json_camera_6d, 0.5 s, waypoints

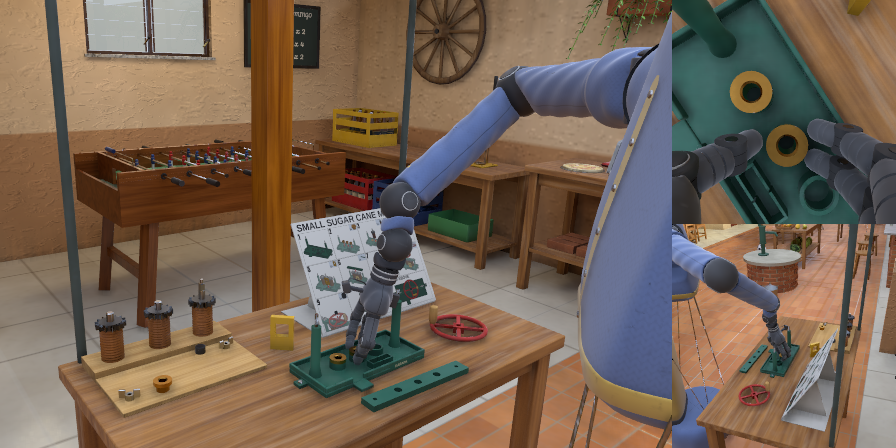R 51 287 1379, -30 92 26, -5 -28 96, 40, tips 0 -31 177, 15 31 178, -15 31 178. Base. Camera 685, 3 -96 -27
{"arm": {"position": [0.051, 0.287, 1.379], "rotation": [-0.953, -0.272, -0.132, -0.052, -0.283, 0.958], "gripper": 0.040, "thumb": [0.000, -0.031, 0.177], "index": [0.015, 0.031, 0.178], "middle": [-0.015, 0.031, 0.178]}, "base": [0.000, 0.000, 0.000]}

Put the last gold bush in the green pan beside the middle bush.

{"arm": {"position": [0.049, 0.276, 1.376], "rotation": [-0.953, -0.271, -0.132, -0.052, -0.283, 0.958], "gripper": 0.043, "thumb": [0.000, -0.033, 0.177], "index": [0.015, 0.032, 0.178], "middle": [-0.015, 0.033, 0.178]}, "base": [0.000, 0.000, 0.000]}
